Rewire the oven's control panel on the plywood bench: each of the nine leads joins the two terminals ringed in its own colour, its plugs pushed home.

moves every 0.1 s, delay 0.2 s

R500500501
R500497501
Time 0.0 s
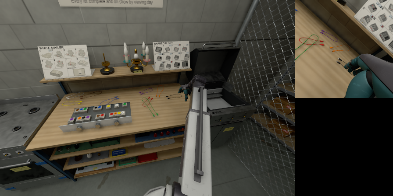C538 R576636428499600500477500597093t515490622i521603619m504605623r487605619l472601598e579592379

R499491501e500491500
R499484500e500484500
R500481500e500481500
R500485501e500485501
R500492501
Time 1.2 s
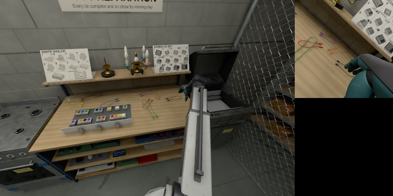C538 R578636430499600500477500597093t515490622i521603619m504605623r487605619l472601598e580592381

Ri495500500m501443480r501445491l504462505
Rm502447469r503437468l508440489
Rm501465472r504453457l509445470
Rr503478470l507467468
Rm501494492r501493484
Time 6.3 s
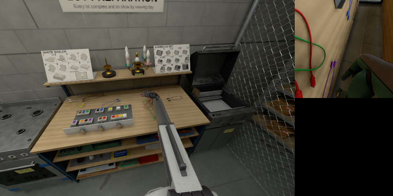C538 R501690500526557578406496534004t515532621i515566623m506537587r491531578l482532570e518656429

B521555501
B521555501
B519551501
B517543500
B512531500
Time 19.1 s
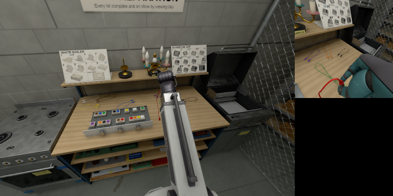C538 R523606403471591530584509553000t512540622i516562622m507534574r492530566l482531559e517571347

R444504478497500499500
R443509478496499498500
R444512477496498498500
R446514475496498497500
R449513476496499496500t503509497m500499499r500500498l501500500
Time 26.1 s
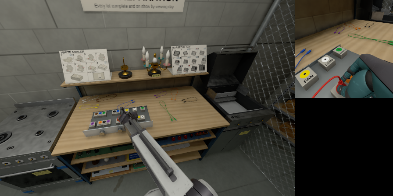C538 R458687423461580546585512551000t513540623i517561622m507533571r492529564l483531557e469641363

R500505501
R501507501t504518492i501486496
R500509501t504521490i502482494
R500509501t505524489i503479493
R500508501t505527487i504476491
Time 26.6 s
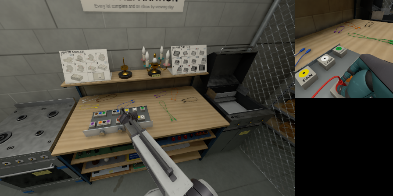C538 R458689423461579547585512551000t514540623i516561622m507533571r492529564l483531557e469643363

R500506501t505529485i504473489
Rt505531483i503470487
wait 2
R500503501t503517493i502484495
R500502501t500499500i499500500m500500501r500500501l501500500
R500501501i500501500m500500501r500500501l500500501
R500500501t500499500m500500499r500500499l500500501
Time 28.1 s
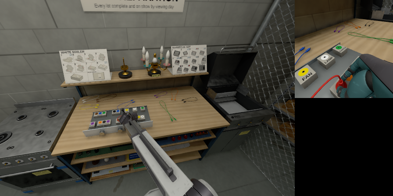C538 R458690423461580546585512551000t514535622i516566623m507533572r492529565l482531558e469644363

R506489494i499499500
R511477488t500499500i500498500
R510460486499501500500
R506450484497502499500m500501501
R498460471491507497500t501508498i501495499m500500499r500499498l501500499
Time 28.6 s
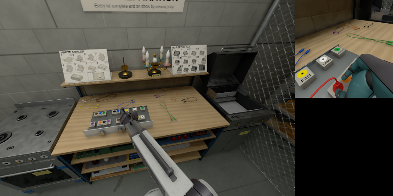C538 R461683419461580546585512551007t515529622i515568623m506536586r491531578l481532570e472635358

R491478456485511494500t501500500i500501500m500500501r500500499l501501500
R490496447482512492500t500501500i500501500
R493510445481512490500t501509497i501491498m500499498r500499498l501500499
R497519446481511488500t502522491i503478494m500498496r501499496l501499496
R500524448482509488500t503527487i504472490m500498496l502499496
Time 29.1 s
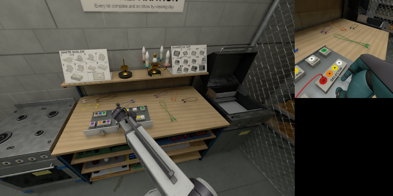C538 R459670398475591533593513534005t515531621i516567622m506536587r491532578l482532570e461622349

R503527456484507489500t499489503i498513502m500501502r500500501l500501502
R505529466487505490500i497513503l500501504
R503526481492503493500i496512503l500501502
R502522493496502497500t499493502l500501502
R501513499
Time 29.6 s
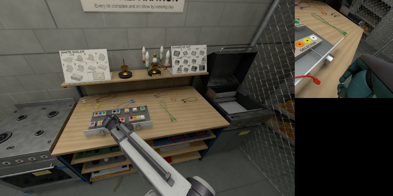C538 R461684374497600509598501519002t515533621i516565623m506536586r491531578l482532569e453632343

Ri499500500
R501501501
hold
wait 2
R497501510500495497500
R493503519501489493500
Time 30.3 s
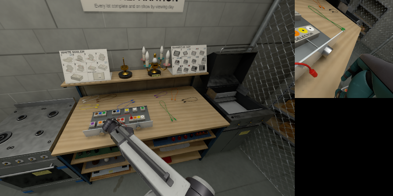C538 R461688372499600507598500518007t515529622i515566623m506536587r491531578l482533570e452635343

R492504523502487491500
R492503522502487492500
R492503522502487492500
R493503521502488492500
R495504516501493495500
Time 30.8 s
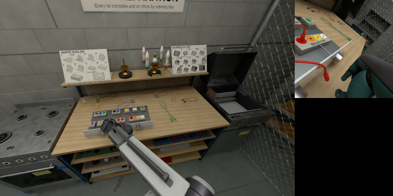C538 R457689382510599510592487537007t515529622i515566623m506536587r491531578l482533570e445640347

R497504511
R499504508
R499503506
R500502504
R500501502
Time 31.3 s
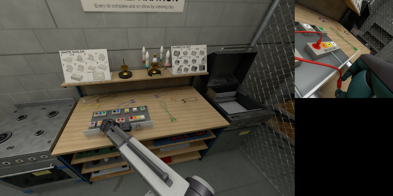C538 R455692389515598512587481545007t515529622i515566623m506536587r491531578l482533570e443643350

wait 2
R501500501
hold
Rt500501500i500498500
Rt500505500i501495499
Ri501495499
hold
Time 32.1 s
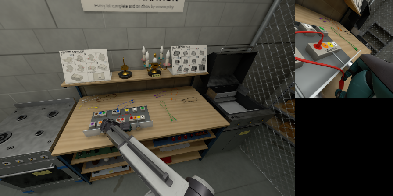C538 R455692389515598512587481545006t515530622i515565623m506536587r491531578l482533570e443643351

Rt500504500i499502500
Ri499504501
Rt500503500
Rt500504500
Rt500504500i500498500
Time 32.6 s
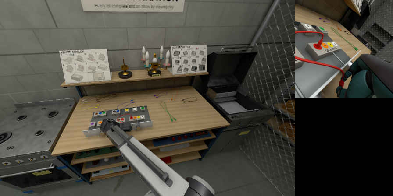C538 R455692389515598512587481545000t515536622i515564622m506536587r491531578l482533570e443643351

Rt500504500i501496499
Rt500504500i501495499
Rt500500499i500501500
Rt500505498i500497500m500499499r500500499l501500500
Rt501509496i501492499m500498496r500499496l501499497
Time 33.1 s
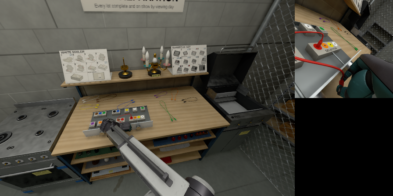C538 R455692389515598512587481545000t515539623i516563622m506536587r491531578l482533570e443643351

Rt501511495i501488497l502499496
R501499501m500498496r500499496
R501497501t501512495i502489497m500498496r500499496l502500496
R501495501t501512496m500498496r500499496l501499496
R501493501m500498496r500499496
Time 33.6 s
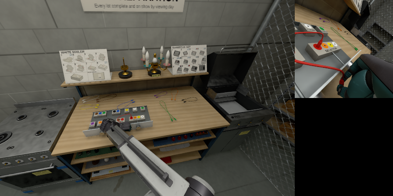C538 R455692389515598512587481545000t515540621i516562622m506535584r491530574l483531565e443643351

R500492501m501499496r500499496l501499496
R500492501m501499496r500499496l501500496
R501495501
Rm500499496r500499496l500500498
hold
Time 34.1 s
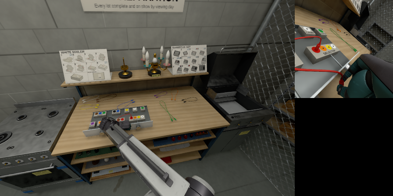C538 R455688389515598512587481545000t515540622i516562622m507534580r492528569l484531559e443640351

Rm500499496r500500496l500500498
R501498500m500499496
R502488498
R503475497t502512495m500499496r500501498
R500460501502500501500m500499496r500501498
R496452508504500503500
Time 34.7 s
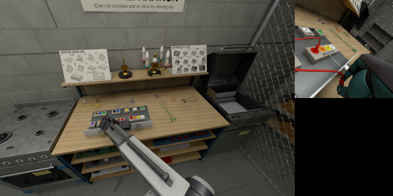C538 R455686389515598512587481545000t515540622i516562622m507533575r492528565l483531556e443638350

R490455518508501507500m500500497
R485463527514501512500
R480474531518502515500
R479486532519502516500
R479504532518502517500
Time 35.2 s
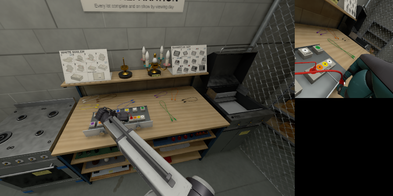C538 R450662398502596528590486541000t515540621i516562622m507533570r492529564l483531556e443618352

R480521529516502516500
R486533520511501512500
R493538511506500507500
R498533504
R500523501
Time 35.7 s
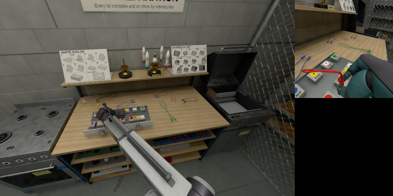C538 R439670412481583552593499536000t515540621i516562622m507533570r492529564l483531556e441630356

R501512501
hold
hold
hold
R499505507
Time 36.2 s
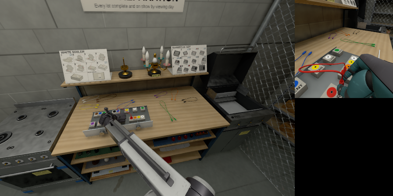C538 R439678412480583553593500536000t515540621i516562622m507533570r492529564l483531556e441635356

R496511515499500501500t503519491i503481494m500500501l501500502
R495514518t505528484i505470488
R496513516499500501500t505530483i505469487
R497512510500500501500i505469487l500500501
R499510504m500500499
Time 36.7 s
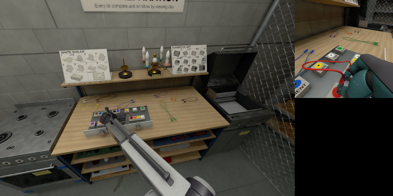C538 R437683418479583552593502535000t516541621i516561622m507533571r492529565l483531557e439639362

R501508501
R501505500
hold
hold
R501500501
